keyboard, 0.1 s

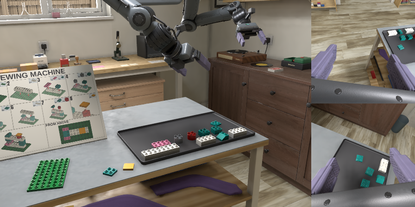R 139 216 1025, 63 60 49, 75 -31 -59, 94. L 463 169 1381, 10 51 -85, -100 5 -8, 94. Base. Camera 471, -1 32 95, 100 3 0

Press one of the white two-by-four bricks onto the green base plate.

B 0 9 0.0
